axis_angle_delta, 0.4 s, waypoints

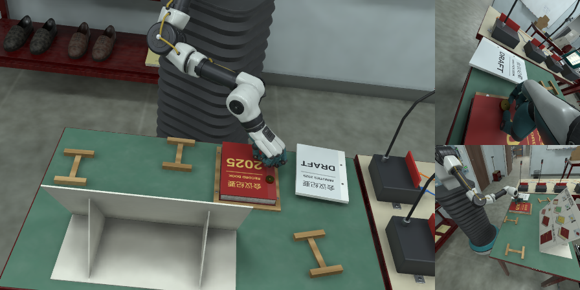R 425 -420 24, -2 0 -100, 100 9 -2, 7, tips 16 32 106, 18 63 107, 6 45 63, -10 42 56, -22 42 51. Base. Camera 765 -1424 991, -34 67 -66, 84 53 11

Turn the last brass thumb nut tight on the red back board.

position: 0.0 0.2 0.0; rotation: -0.01 -0.02 -1.00 43.0; gripper: 0.1; thumb: 0.3 1.9 -1.2; index: 0.4 -1.8 -1.2; middle: 0.0 0.0 0.0; ring: 0.0 0.1 -0.1; little: 0.1 0.0 0.0
base: 0.0 0.0 0.0
